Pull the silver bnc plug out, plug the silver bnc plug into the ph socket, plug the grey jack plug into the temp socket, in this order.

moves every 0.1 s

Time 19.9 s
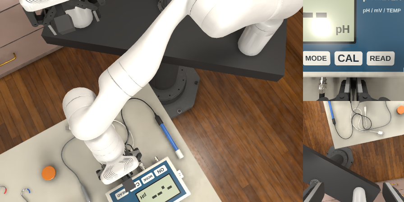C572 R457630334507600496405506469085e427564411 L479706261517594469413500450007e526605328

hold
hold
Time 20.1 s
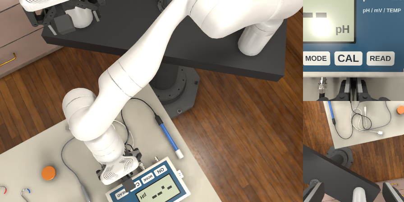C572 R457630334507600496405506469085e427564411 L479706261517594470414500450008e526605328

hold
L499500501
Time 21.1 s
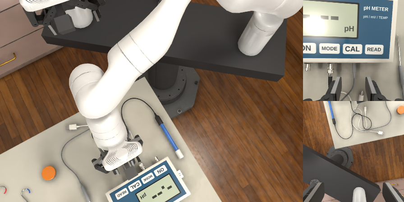C572 R457630334507600496405506469085e427564411 L478695267508593464414487450045e532595335

L501479515492500513500
L501479514492500513508
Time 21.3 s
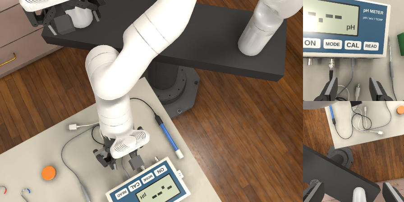C572 R457630334507600496405506469085e427564411 L478690270498591458416476451053e538587341

L502481512493500512500
L502486510495501509503
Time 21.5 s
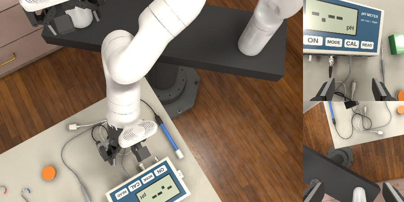C572 R457630334507600496405506469085e427564411 L478686273491588454419466453060e544581346

L500491507497501506500
L500495503
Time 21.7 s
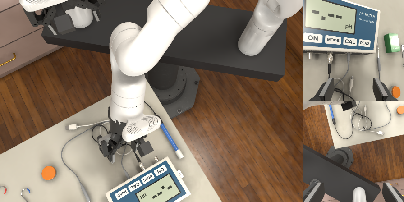C572 R457630334507600496405506469085e427564411 L478685274487587452420463454060e547579349

hold
L500499500
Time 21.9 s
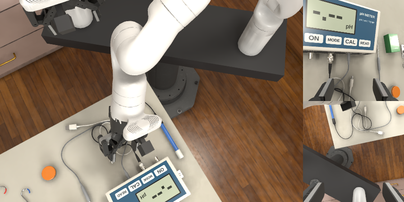C572 R457630334507600496405506469085e427564411 L478684274487587452420463454060e547578350

hold
hold
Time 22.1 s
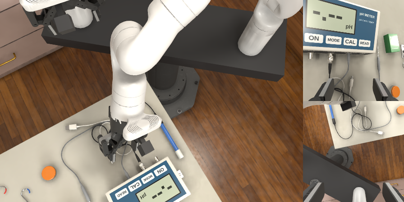C572 R457630334507600496405506469085e427564411 L478684274487587452420463454060e547578350

hold
hold
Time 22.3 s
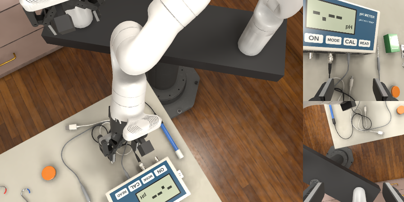C572 R457630334507600496405506469085e427564411 L478684274487587452420463454060e547578350

hold
hold
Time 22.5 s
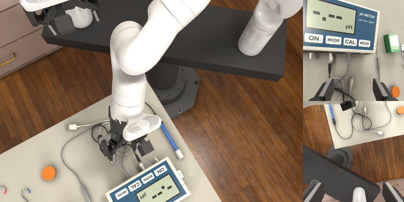C572 R457630334507600496405506469085e427564411 L478684274487587452420463454060e547578350

hold
hold
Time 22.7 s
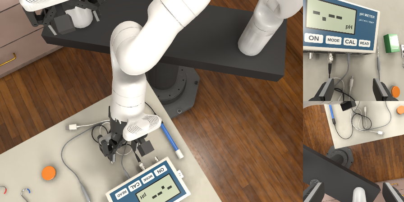C572 R457630334507600496405506469085e427564411 L478684274487587452420463454060e547578350

done
